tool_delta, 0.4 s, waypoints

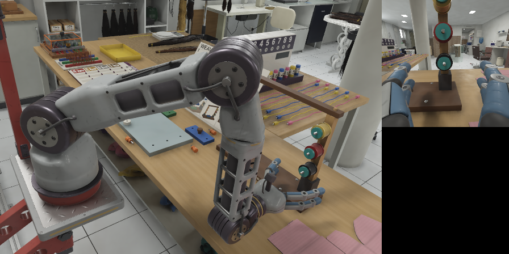R 339 544 668, 81 -9 58, 58 0 -81, 126, tips 18 -73 147, 18 73 147, -18 73 147, -18 -72 147. Base. Camera 648, 4 51 86, 100 -8 0

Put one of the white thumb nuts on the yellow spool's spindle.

R502493495500500500494t500508500i500496500m500496500r500504500 B500500500
